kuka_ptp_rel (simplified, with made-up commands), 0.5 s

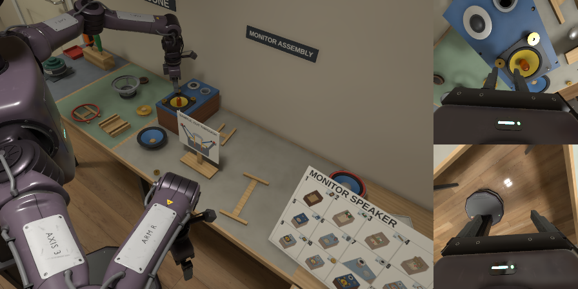R joints 101 84 -120 133 -75 -12 137, 303 -312 192, 0 0 -100, 0 -100 0, 110. L joints 88 44 -109 52 -72 11 -96, 583 420 175, 0 0 -100, -28 -96 0, 34. Torso joints 873. Base. Camera 213 -673 979, 33 62 -71, 89 -45 2

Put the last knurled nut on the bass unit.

R: PTP_REL {A1 -0.05, A2 -0.31, A3 -0.01, A4 -0.38, A5 0.11, A6 0.17, A7 -0.08}
L: PTP_REL {A1 0.04, A2 14.63, A3 5.70, A4 38.81, A5 -2.87, A6 -12.03, A7 22.28}
L: GRIP(44.3)
